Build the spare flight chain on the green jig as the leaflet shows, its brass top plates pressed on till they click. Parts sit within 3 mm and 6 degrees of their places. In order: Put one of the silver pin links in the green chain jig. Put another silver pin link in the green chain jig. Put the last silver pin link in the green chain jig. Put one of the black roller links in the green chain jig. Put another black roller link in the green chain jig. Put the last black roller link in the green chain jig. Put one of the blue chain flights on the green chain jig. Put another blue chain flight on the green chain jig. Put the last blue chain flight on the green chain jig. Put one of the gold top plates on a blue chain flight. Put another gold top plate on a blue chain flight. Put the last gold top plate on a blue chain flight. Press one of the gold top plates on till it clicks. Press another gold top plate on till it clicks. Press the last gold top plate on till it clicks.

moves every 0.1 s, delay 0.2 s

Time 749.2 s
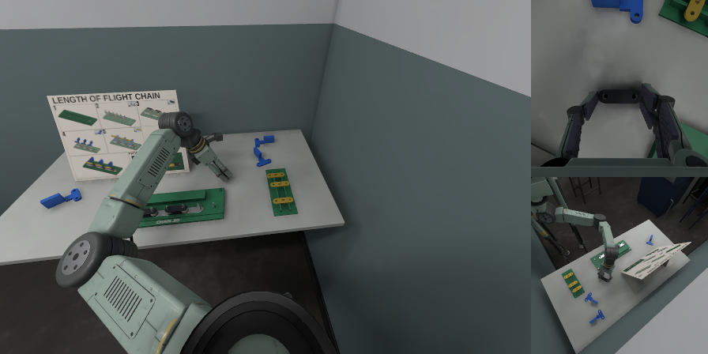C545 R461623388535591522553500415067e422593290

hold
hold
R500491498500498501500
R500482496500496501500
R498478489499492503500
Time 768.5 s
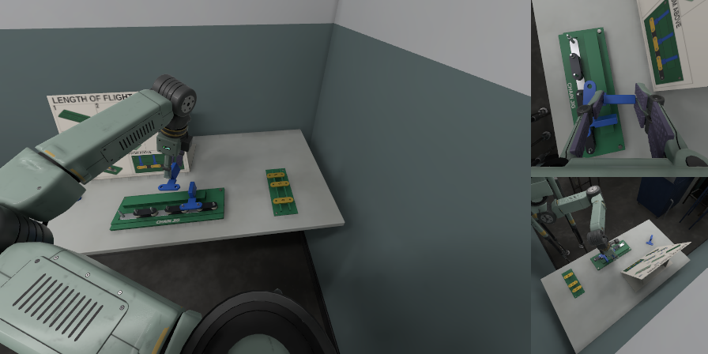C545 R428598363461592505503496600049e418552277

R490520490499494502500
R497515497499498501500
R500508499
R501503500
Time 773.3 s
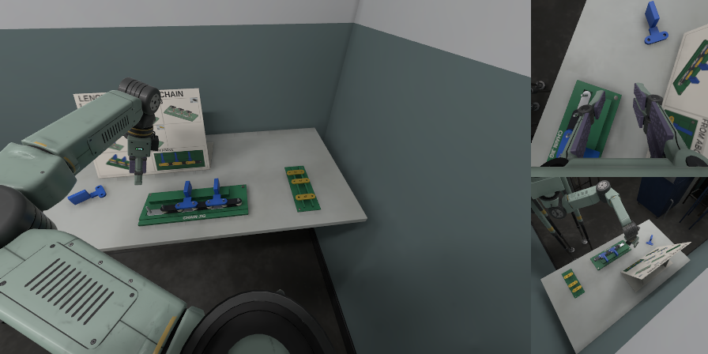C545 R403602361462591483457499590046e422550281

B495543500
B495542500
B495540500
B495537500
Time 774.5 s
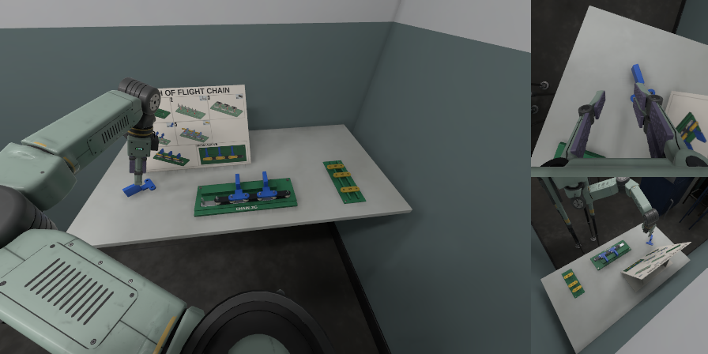C545 R403602361463591483457499590046e421550281

hold
hold
R495503502500497500497
R490506504500494500500
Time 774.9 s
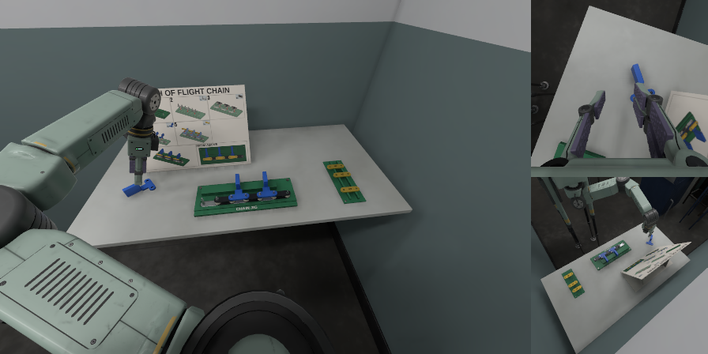C545 R403602361463591483457499590046e420550281

R482512506500490499493
R476515509500486499491
R473519510500484499500
R474519510500485500500
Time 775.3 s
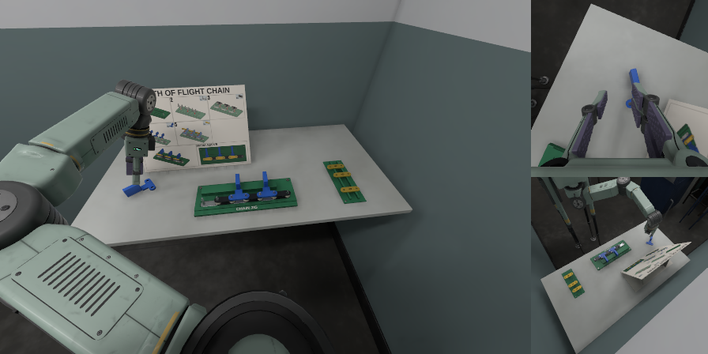C545 R400604362464591480450499587040e421552284

R479517507499488501500
R486513505500492501500
R493508503500496501500
R497503501500499501497
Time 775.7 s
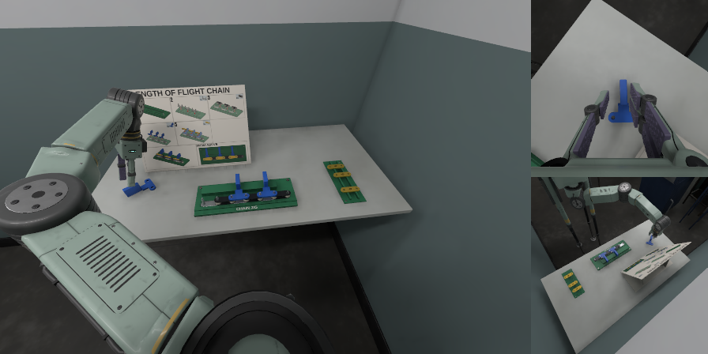C545 R389611366470591473433501574034e424558294

R500500501500500500497
hold
hold
hold
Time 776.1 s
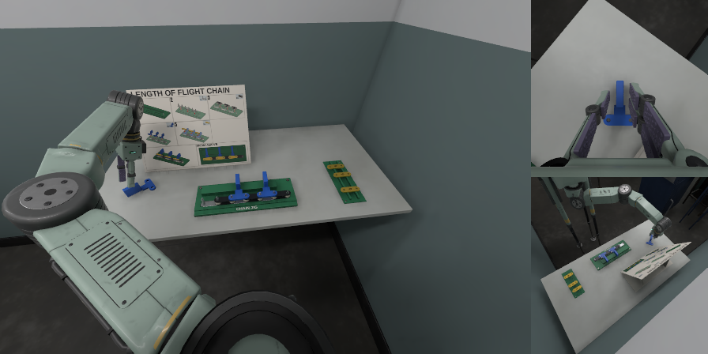C545 R387613367471591471430500572031e425559296

R500507500
R499515501500501500500
R499520501
R500518501500501500469
R500510500
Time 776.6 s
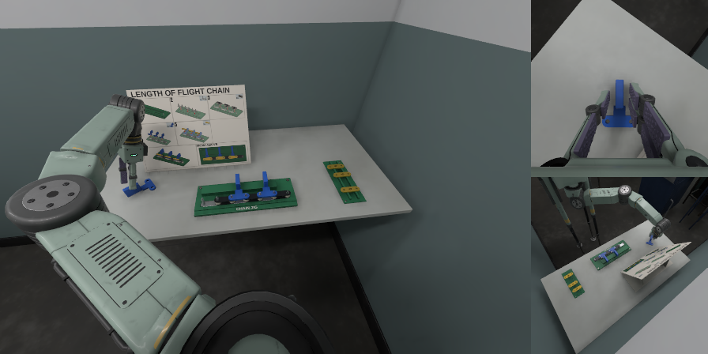C545 R387617367471591472431500572031e425561296

R500504499
hold
hold
hold
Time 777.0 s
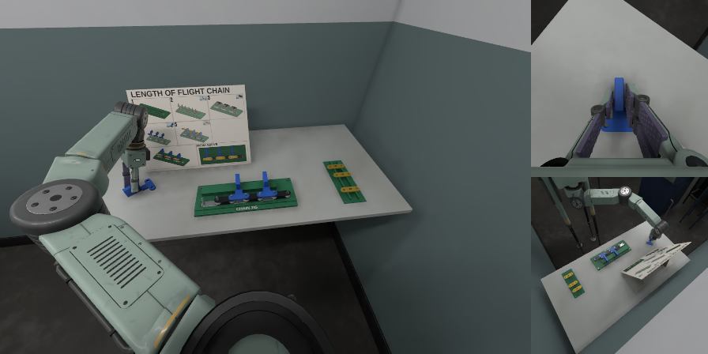C545 R387621367471591472431500573016e424563296

hold
hold
R502491500501501500500
R505482500501504499500
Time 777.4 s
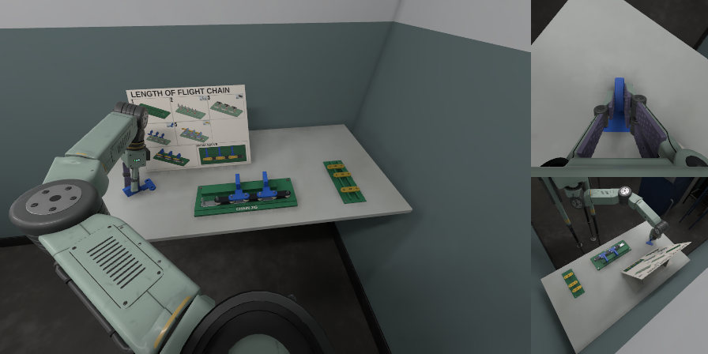C545 R387621367471591472431500573013e424563296

R511479499502509497500
R516483498503515495500
R519488498504518494500
R520490499504519494500
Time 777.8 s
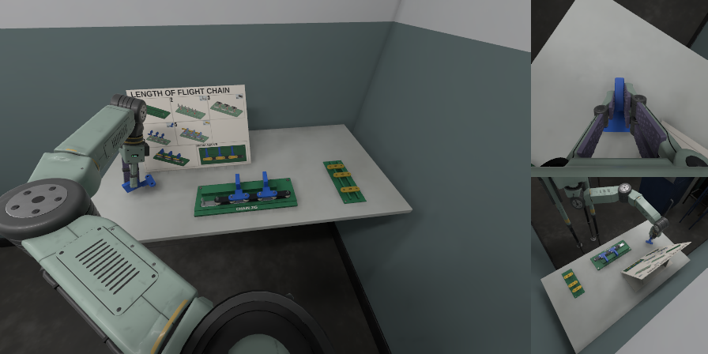C545 R389615367470592475436500577013e423560293

R521492499504519495500
R521494499505519496500
R520496499504519496500
R521496499504520496500
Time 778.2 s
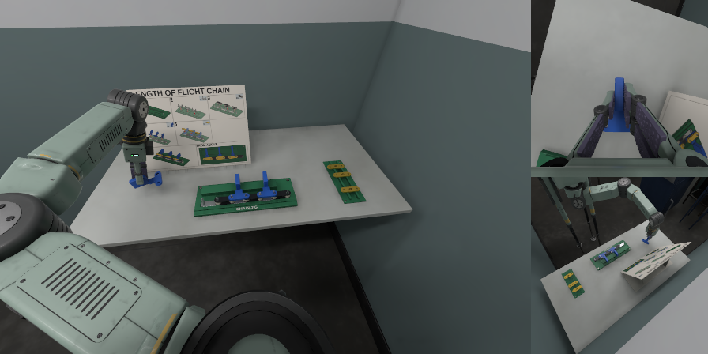C545 R399611366472596490462499592013e419556283

R521496499503520497500
R521495498503520498500
R521495499503520499500
R521496498502520499500
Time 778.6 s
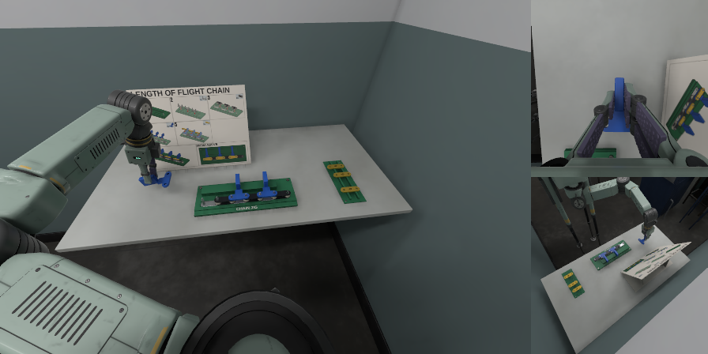C545 R406609365475597501485495599013e417556275

R522496499502520499500
R522496498501520500500
R522497499501520501500
R521497499500520501500e498504494
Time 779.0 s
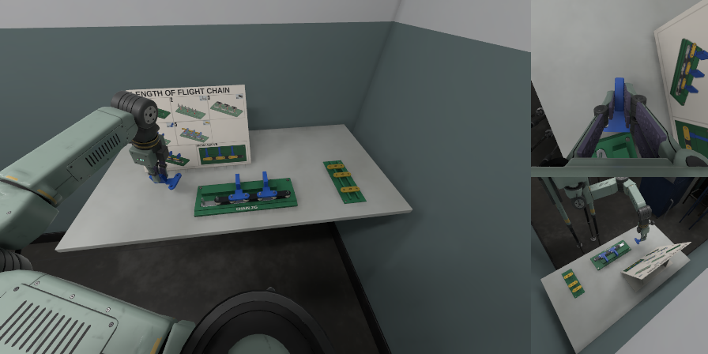C545 R415608365478597511514492599013e415556269

R522497498500520501500e498505495
R522497498500520501500
R522497498501520501500
R522497499501520502500
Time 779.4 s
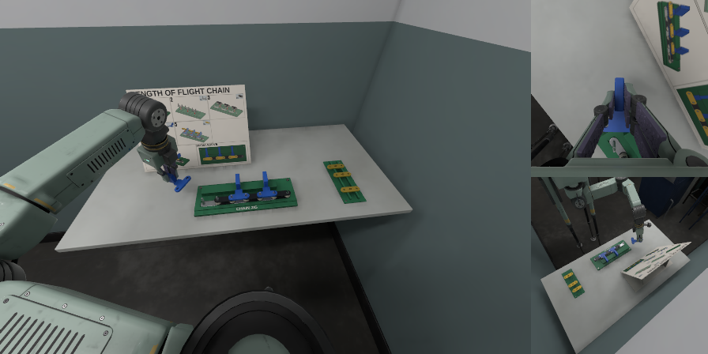C545 R425606364481596519545491589013e414557266

R522497499501520502500
R522498498501520502500
R522499498501521502500
R522498498502520503500
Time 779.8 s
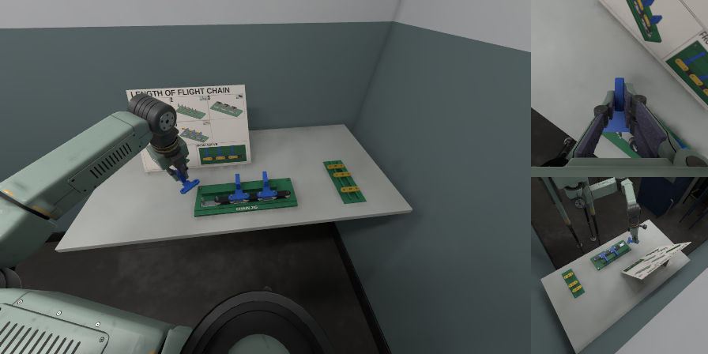C545 R434605363484596525568492572013e414558264

R522498498502520503500
R522498498502520503500
R521499499502519503500
R521500499503519503500
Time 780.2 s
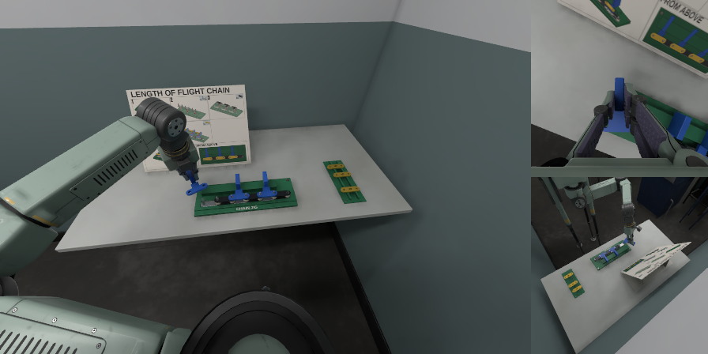C545 R444604363489594532587494549013e413559262

R522502499503519504500
R520503498503518504500
R516506499502514503500
R511508499502510502500
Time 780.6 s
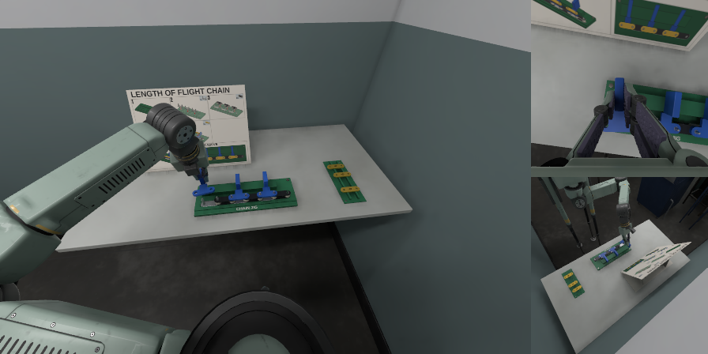C545 R452605362493592538597498524013e413561261

R506508500501505501500
R502506500
hold
hold
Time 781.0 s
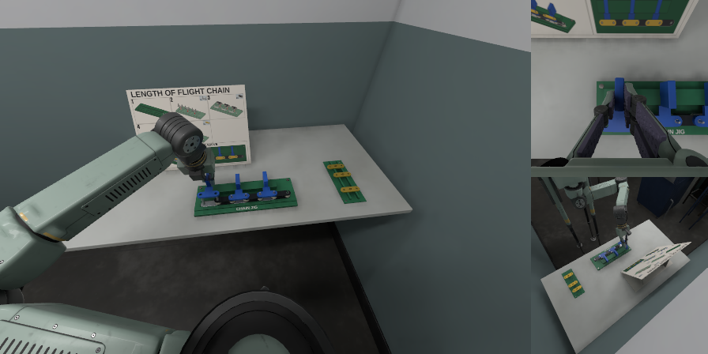C545 R456607362495591541599500512013e412564261

hold
R499505499
R500509499
R500512500
R500510500
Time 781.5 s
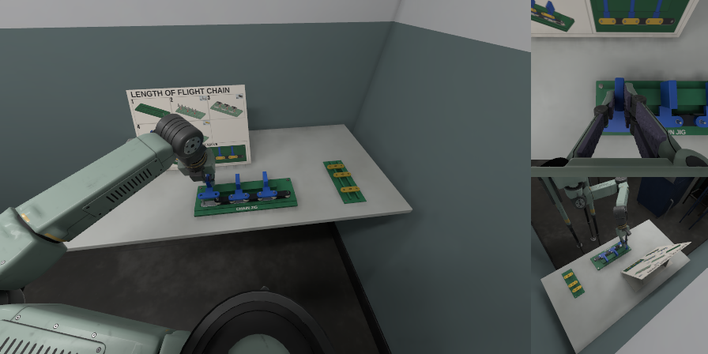C545 R456609362495591540599500512013e412564260

R500507500501500500500
hold
hold
hold
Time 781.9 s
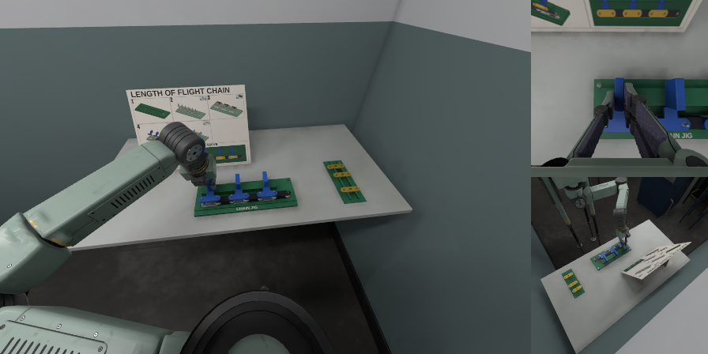C545 R456613361495591541599500512013e412566260

R500501500
R500503500500500500515
hold
hold
hold
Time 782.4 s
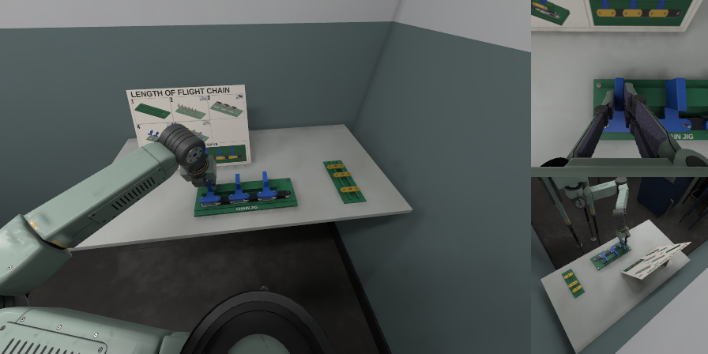C545 R456613362495591541599500512013e412567260

hold
hold
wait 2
R500491500
R501481500
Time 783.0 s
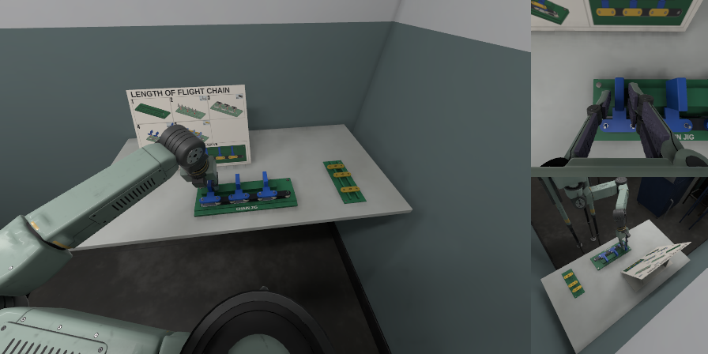C545 R456614362495591541599500512028e412567260

R508472502
R519471506499500500506
R534479510
R546489513499500499511
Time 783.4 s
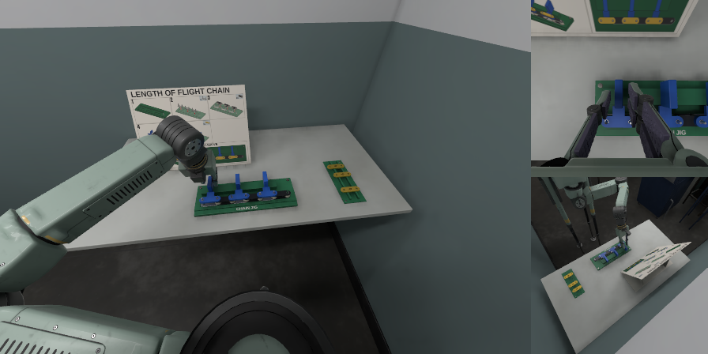C545 R457609362495591541599500512028e412563261

R553496515
R553499515500500499506
R554501515
R554502515500500498507
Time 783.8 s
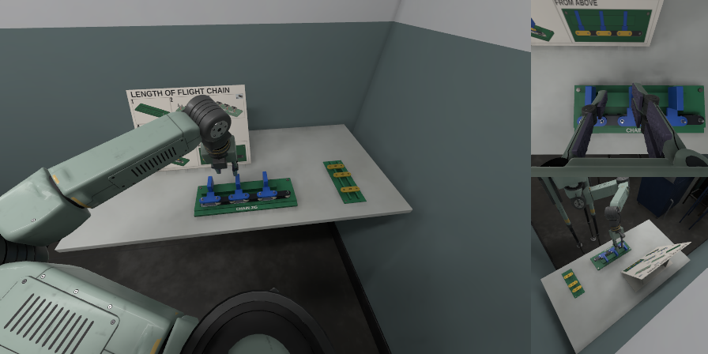C545 R474601367496592540599499512039e417556275

R555504516e525497546
R555504515500501498507e527501545
R554505515500501497500e529500541
R555505515500501497507e532499540
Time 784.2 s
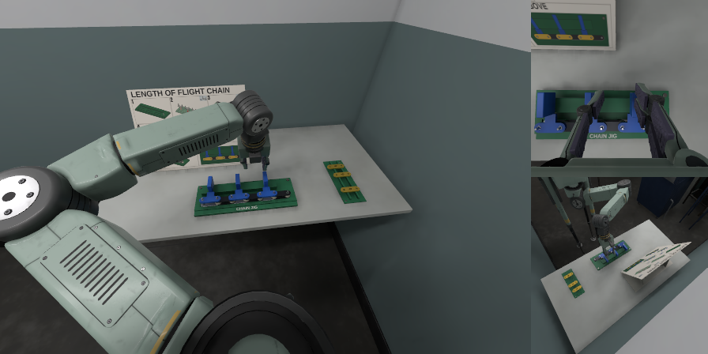C545 R497602373497592540599498512050e426553295

R554505515500501497500
R553506515500501498507
R554507515
R553508515500500499507
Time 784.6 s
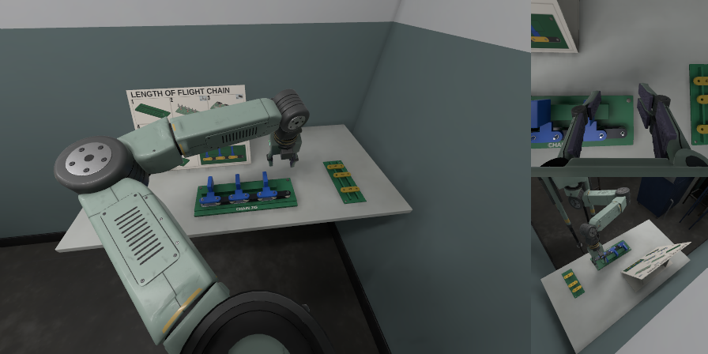C545 R519604379501592539599495511060e440552312

R553509515500500500500
R554510515500500501507
R552510514500500502500
R551510514500499503506
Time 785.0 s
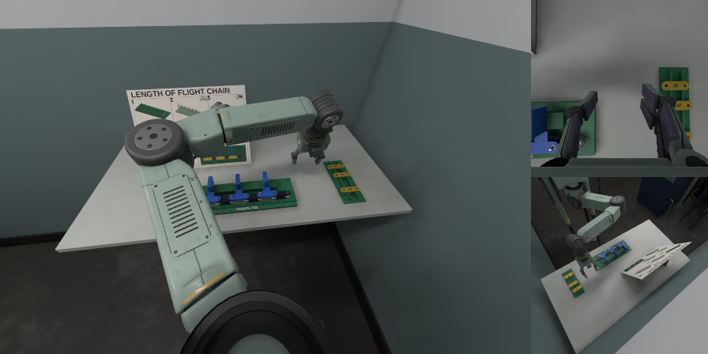C545 R542607385502592538599494511070e458553326

R550512514500499503500
R547514513500500503500
R534515510500500502500
R521513507
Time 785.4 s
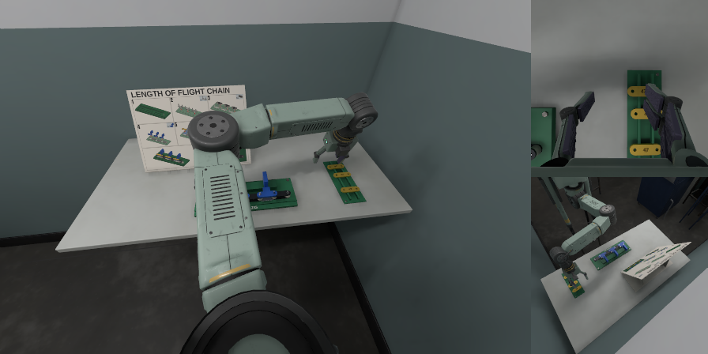C545 R563612391497593538599498512079e481554335

R508509504
hold
R500500500500500500500
hold
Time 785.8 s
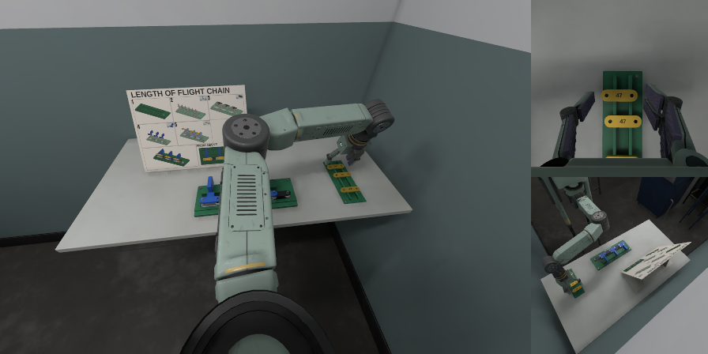C545 R574617394495593537599500512079e493557338

R500500500
R499501500
R499506500
R500511500
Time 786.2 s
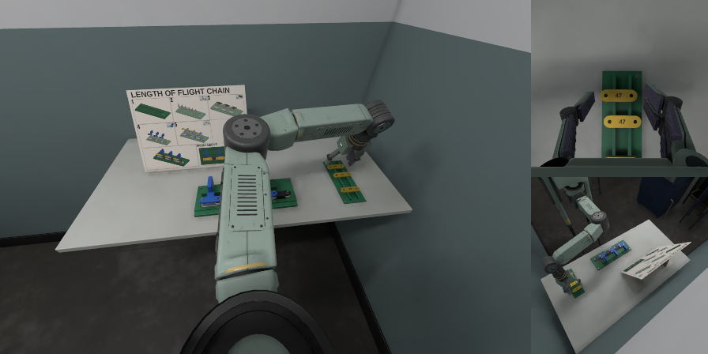C545 R574617394495593537599500512079e493557338

R500515500
R500514500500500500460
R499508500500500500460
R499503500500500500460
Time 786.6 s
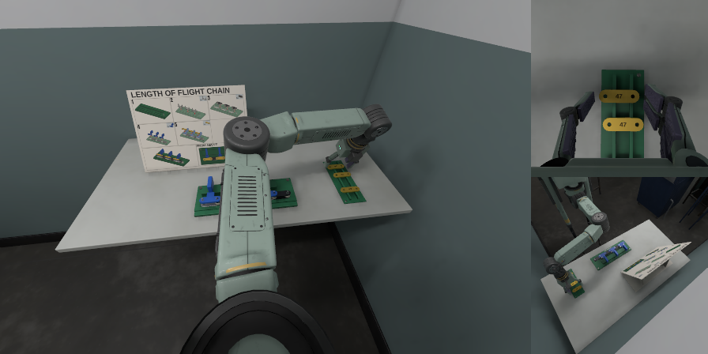C545 R574621394495593537599500512079e492559338

R499501500500500500460
R499500500500500500490
R499500500500500500490
R500501500500500500490
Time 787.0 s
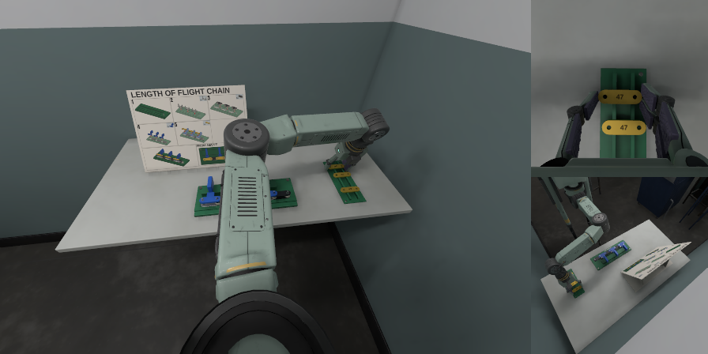C545 R573623394495593537599500512067e492560338

hold
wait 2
R500491500
R498481499
R488470495500500499500
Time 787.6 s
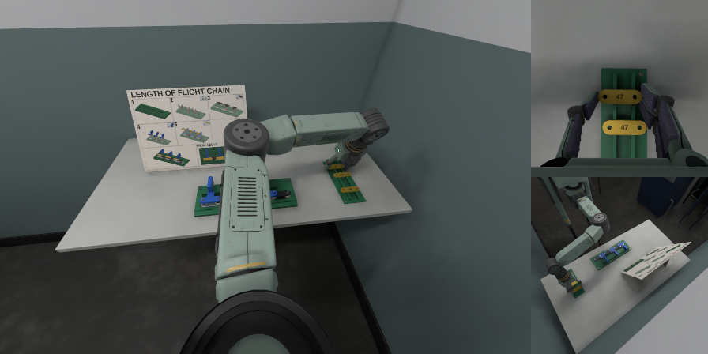C545 R573623394495593537599500512066e492560338

R476468490500500498500
R463473486500501497500
R454482483500501497500
R449489481500500497500
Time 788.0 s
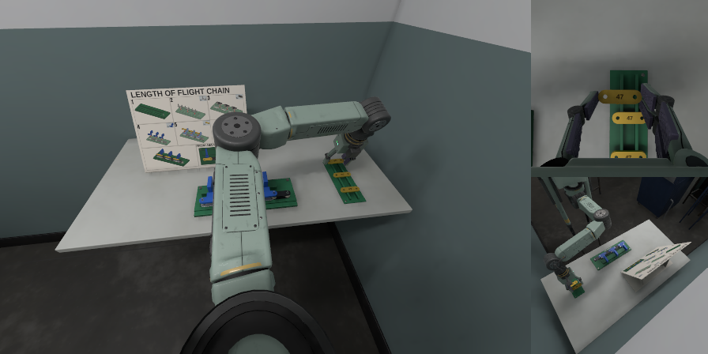C545 R570615392496593537599499512066e486555336

R448492480500500497500e443499476
R447494479e445502473
R446495479500500499500
R446496479
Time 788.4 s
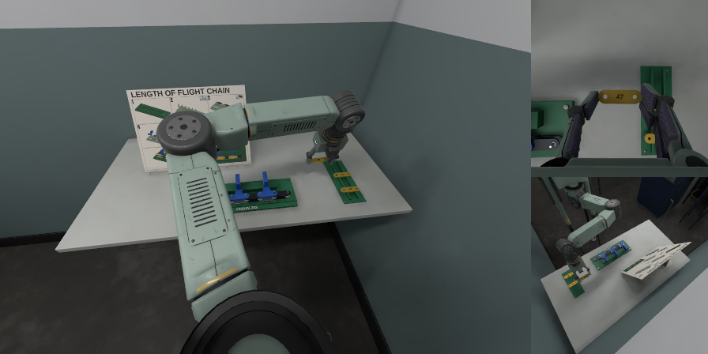C545 R551607386501592538599495511066e464552328

R446497479
R446498479499500502500
R445498479
R446498478499499503500
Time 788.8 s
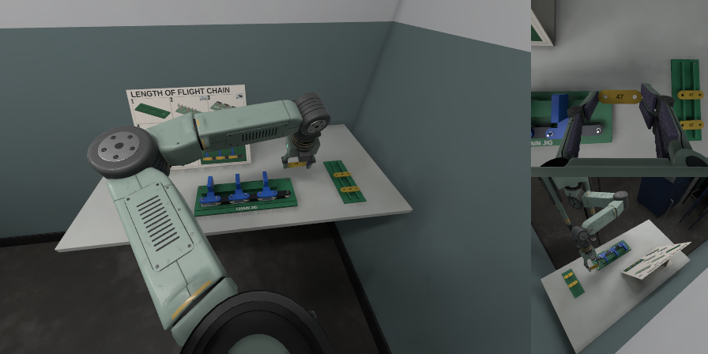C545 R527605376502592539599493511066e443552315

R446500479499499503500
R446500479
R446501479499500502500
R446501479
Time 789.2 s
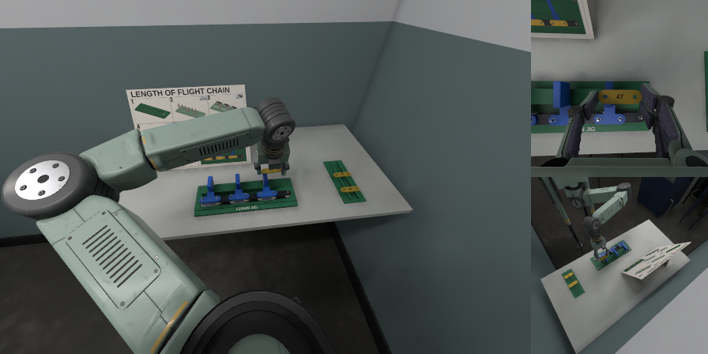C545 R505604367499592539599496511066e428553297

R446502479499499502500
R447503480
R448505480
R450509481499500501500
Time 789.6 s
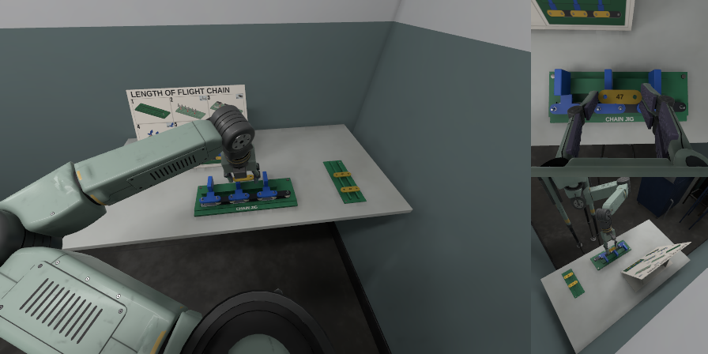C545 R482604359497592538599498512066e417557275

R456513483
R469517488
R483518493500499501500
R494514497
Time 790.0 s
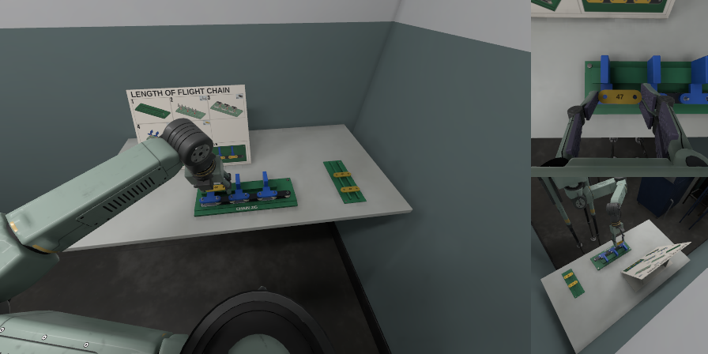C545 R462608351496593537599499512066e412563255

R498509499
hold
hold
hold
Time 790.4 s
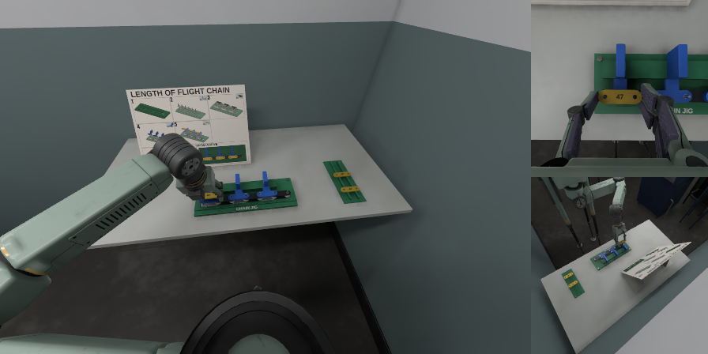C545 R457614349495593537599500512066e411566251

hold
R501504500
R501509500
hold
R500503500
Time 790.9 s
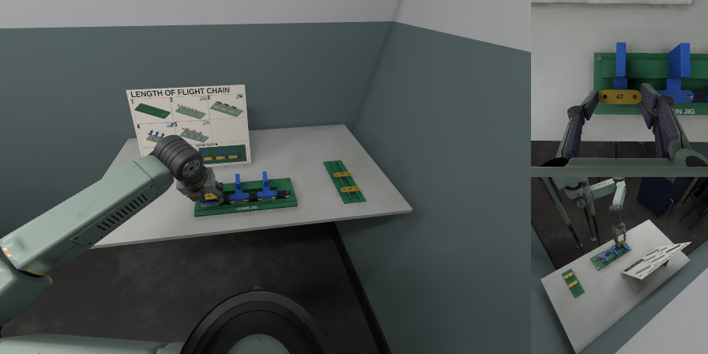C545 R458615349495593537599500513066e411567251

hold
hold
R500500500500500500511
hold
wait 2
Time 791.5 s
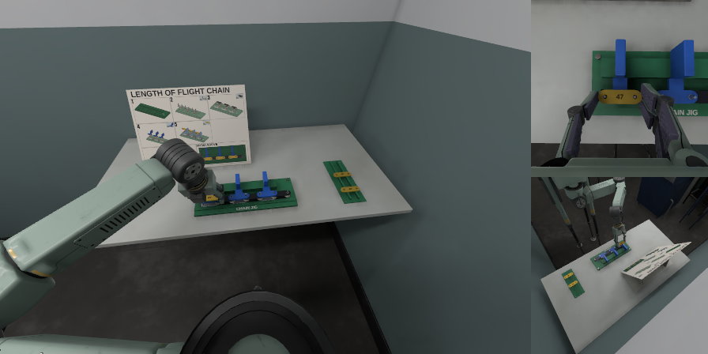C545 R458616349495593537599500513067e411568251

hold
hold
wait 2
R500491500e500499501
R503481501
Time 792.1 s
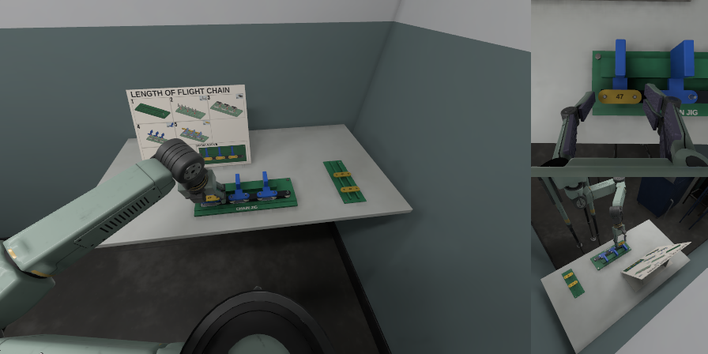C545 R458616349495593537599500513077e411568251

R515475504
R529475509
R543481513
R550489515500501499500
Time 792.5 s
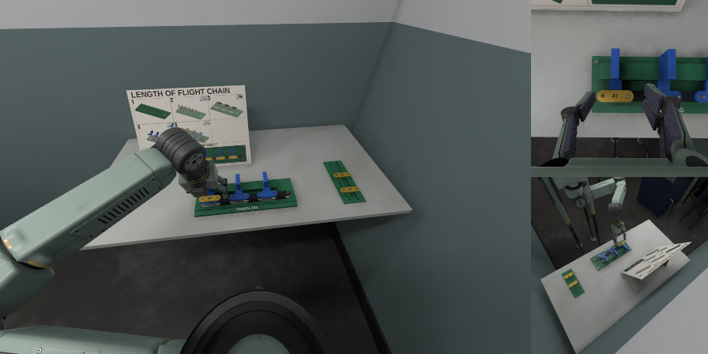C545 R462609350495593537599500513077e411565253

R552495515
R553498515501500498500
R554499515501500498500
R555499515
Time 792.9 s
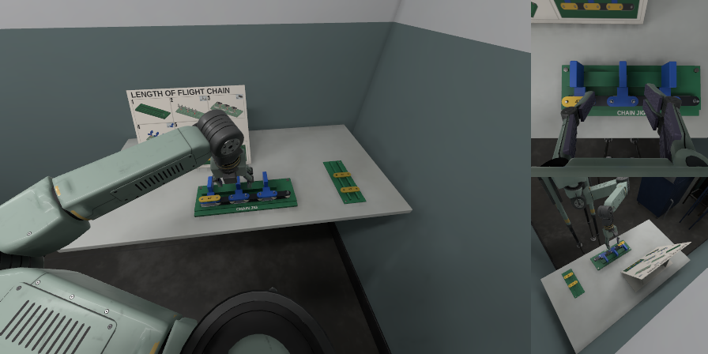C545 R482605356496593537599499512077e415558271

R555499516500501498500
R554501515500501497500
R554502515500501497500
R554502515501501497500
